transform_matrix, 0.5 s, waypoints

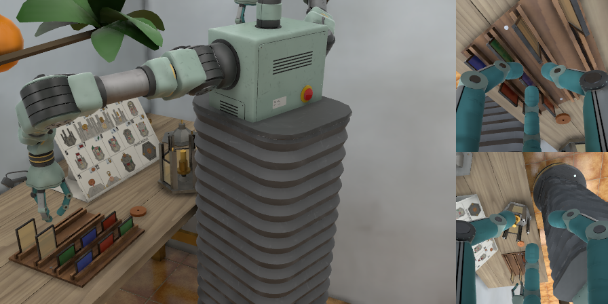R 341 -236 509, 0 0 -100, -95 32 0, 44, tips 0 -30 147, 26 15 147, -26 15 146. L 275 535 143, 0 0 -100, 95 31 -1, 25, tips 0 21 146, 18 -10 147, -18 -11 146. Base. Camera -863 939 854, 67 -61 -43, -67 -74 1
right matrix: -0.316 -0.949 -0.001 0.341 -0.949 0.316 -0.001 -0.236 0.001 0.001 -1.000 0.509; gripper: 0.044; thumb: 0.000 -0.030 0.147; index: 0.026 0.015 0.147; middle: -0.026 0.015 0.146
left matrix: -0.305 0.952 -0.005 0.275 0.952 0.305 -0.005 0.535 -0.003 -0.006 -1.000 0.143; gripper: 0.025; thumb: 0.000 0.021 0.146; index: 0.018 -0.010 0.147; middle: -0.018 -0.011 0.146
base: 0.000 0.000 0.000

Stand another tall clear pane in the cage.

right thumb: 0.000 -0.030 0.146
left matrix: -0.382 0.924 0.001 0.271 0.924 0.382 0.002 0.561 0.001 0.002 -1.000 0.125; index: 0.017 -0.010 0.147
